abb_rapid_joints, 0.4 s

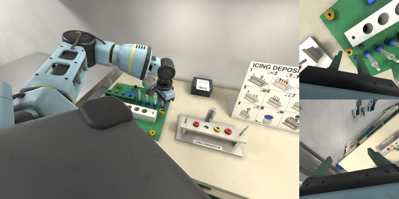R joints 4 131 42 106 -44 98 -141, 349 -314 1304, 0 0 -100, 0 100 0, 110. L joints 121 60 -117 107 93 -74 29, 452 343 965, 0 0 -100, 26 97 0, 42. Torso joints 481. Base. Head 48 43. Camera 116 62 1408, 49 55 -68, 75 -67 0
T_ROB_R: MoveAbsJ [4.3,131.2,41.5,106.0,-43.8,98.2,-140.6], vmax, fine, tool0;
T_ROB_R: g_MoveTo 110.0;
T_ROB_L: MoveAbsJ [120.5,60.2,-117.2,106.6,92.8,-74.1,29.3], vmax, fine, tool0;
T_ROB_L: g_MoveTo 41.9;
Set_torso [480.8];
Set_base [0.0,0.0,0.0];
Set_head [48.3,42.6];

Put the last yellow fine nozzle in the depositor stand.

T_ROB_R: MoveAbsJ [4.5,131.2,41.6,105.9,-43.7,98.3,-140.6], vmax, fine, tool0;
T_ROB_L: MoveAbsJ [121.0,60.1,-118.0,106.7,92.7,-73.5,29.5], vmax, fine, tool0;
Set_base [-0.1,0.0,0.0];
Set_head [48.2,42.7];
